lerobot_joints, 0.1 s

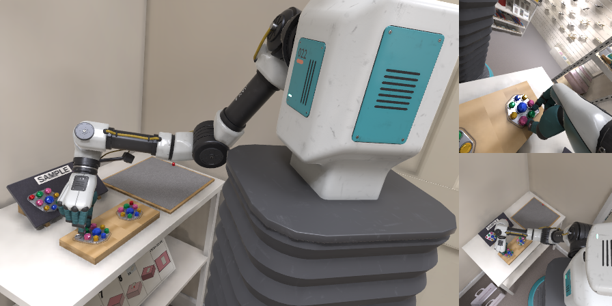R joints 17 21 76 57 -90 -84, 434 -286 41, 0 0 -100, 17 99 0, 11, tips 15 28 124, 15 63 125, 7 45 63, -10 42 56, -22 41 51. Torso joints 454. Base. Camera 316 467 591, -27 -88 -38, -96 23 15
{"j1.pos": 17.2, "j2.pos": 21.4, "j3.pos": 76.1, "j4.pos": 57.2, "j5.pos": -90.4, "j6.pos": -83.9, "grip.pos": 11, "thumb_x.pos": 15.3, "thumb_y.pos": 28.3, "thumb_z.pos": 123.8, "index_x.pos": 15.3, "index_y.pos": 62.9, "index_z.pos": 124.9, "middle_x.pos": 6.7, "middle_y.pos": 44.7, "middle_z.pos": 63.2, "ring_x.pos": -10.4, "ring_y.pos": 41.9, "ring_z.pos": 56.3, "little_x.pos": -21.6, "little_y.pos": 41.0, "little_z.pos": 51.2, "t1.pos": 453.6, "forward.pos": 0.0, "left.pos": 0.0, "turn_left.pos": 0.0}

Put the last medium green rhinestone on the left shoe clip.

{"j1.pos": 17.2, "j2.pos": 21.3, "j3.pos": 76.0, "j4.pos": 57.1, "j5.pos": -90.4, "j6.pos": -83.9, "grip.pos": 12, "thumb_x.pos": 15.4, "thumb_y.pos": 27.4, "thumb_z.pos": 124.0, "index_x.pos": 14.8, "index_y.pos": 64.9, "index_z.pos": 125.2, "middle_x.pos": 6.6, "middle_y.pos": 44.7, "middle_z.pos": 63.2, "ring_x.pos": -10.5, "ring_y.pos": 41.9, "ring_z.pos": 55.8, "little_x.pos": -21.0, "little_y.pos": 40.6, "little_z.pos": 51.5, "t1.pos": 453.5, "forward.pos": 0.0, "left.pos": 0.0, "turn_left.pos": 0.0}
